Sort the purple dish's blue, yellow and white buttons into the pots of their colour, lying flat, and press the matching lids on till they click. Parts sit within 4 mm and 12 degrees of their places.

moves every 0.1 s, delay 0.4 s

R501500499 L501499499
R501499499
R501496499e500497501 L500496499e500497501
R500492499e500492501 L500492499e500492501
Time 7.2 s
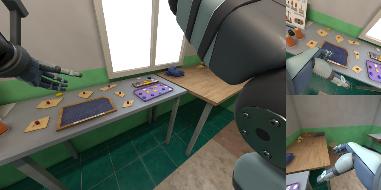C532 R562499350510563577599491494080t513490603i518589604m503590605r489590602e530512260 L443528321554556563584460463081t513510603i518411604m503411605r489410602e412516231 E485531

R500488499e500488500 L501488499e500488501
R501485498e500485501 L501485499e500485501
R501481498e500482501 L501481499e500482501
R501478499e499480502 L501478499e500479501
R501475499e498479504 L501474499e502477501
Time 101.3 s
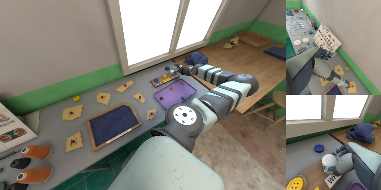C554 R567636410450579536559500581025t513513605i512564605m506537553r492536547e595570310 L399520276508556583590460519081t513510603i518411604m503411605r489410602e425508184 E450554

Rt500494500i500507500m500499503r500499502
Rm500499506r500499504
Rm500499507r500499504
Rr500499505
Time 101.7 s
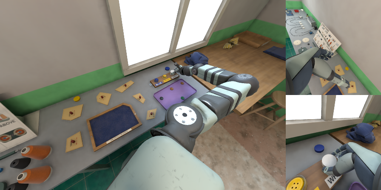C554 R567636410450579536559500581027t513512605i512566605m506537553r492536547e595570310 L399520276508556583590460519081t513510603i518411604m503411605r489410602e425508184 E450554

Rm500500504r500499504
Rr500499504
R500498499
R500497500
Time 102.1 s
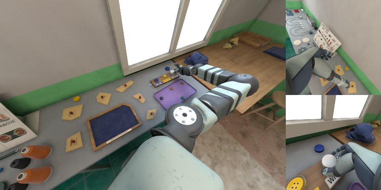C554 R567636410450579536559500581035t513506605i512572605m506536559r492535551e595570310 L399520276508556583590460519081t513510603i518411604m503411605r489410602e425508184 E450554

R499492505500498500500
R498488512500496500500m500500501
R496491524501493500500
R494499534501491500500
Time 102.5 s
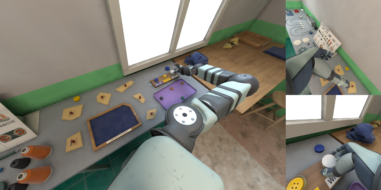C554 R567636410450579536559500581036t513506605i512573605m506536562r492534555e595570310 L399520276508556583590460519081t513510603i518411604m503411605r489410602e425508184 E450554

R494508535500491500500
R495514530500492500500
R497514521500494500500
R498510514501496500500
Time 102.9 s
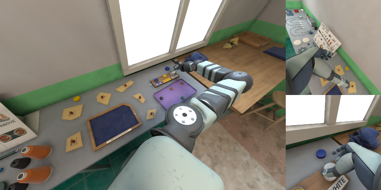C554 R566633417448579532553500585036t513505605i512573605m506536562r492534555e593570314 L399520276508556583590460518081t513510603i518411604m503411605r489410602e425508185 E450554

R499505506501498500500
hold
hold
hold
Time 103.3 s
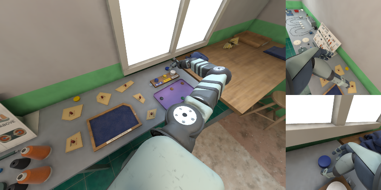C554 R564638429444579526543501590036t513506605i512573605m506536563r492534555e583574326 L399520276508556583590460519081t513510603i518411604m503411605r489410602e426508184 E450554

R495505501t500501500i500499500
R490511503t500504500i500496500
R491511503
R497507501t500504500i500496500
Rt500504500i500495500
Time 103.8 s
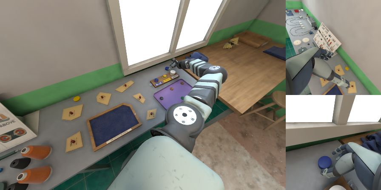C554 R564639430444579526542500591036t513506605i512573605m506536563r492534555e581575328 L400520276508556583590460518081t513510603i518411604m503411605r489410602e425508184 E450554

Rt500504500i500495500
Rt500504500i500495500
R500499499t500504500i500495500
Rt500502500i501497500
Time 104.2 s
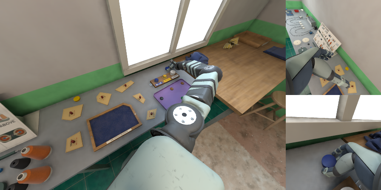C554 R561644431444579526542500591031t513509605i512569605m506536563r492534555e578576331 L399520276508556583590460519081t513510603i518411604m503411605r489410602e426508184 E450554

Rt500508499i501492499m500500498r500500499
R500497498t500513498i501487497m500500497r500500497
R499495498t500514498i501486497
R497491494500499500500t501516497i502484497m500500497
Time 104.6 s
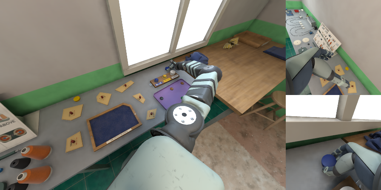C554 R561644432444579526542500591026t513512605i512565606m506536563r492534555e577577331 L400520276508556583590460518081t513510603i518411604m503411605r489410602e426508184 E450554

R492487488500497500500i502485497m500500497r500500498
R487480480500495500500r500500498
R483475473500494500500m500500497r500500498
R479473468500493500500
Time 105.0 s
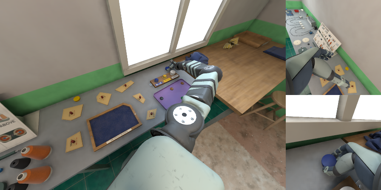C554 R561643431444579526542500591024t513513605i512563605m506536560r492534553e578576331 L400520276508556583590460519081t513510603i518411604m503411605r489410602e426508184 E450554

R476476465500492500500m500500497r500500498
R474485462500491500500e516490478
R472493459500491500500
R471498458500491500500m500501499r500501498
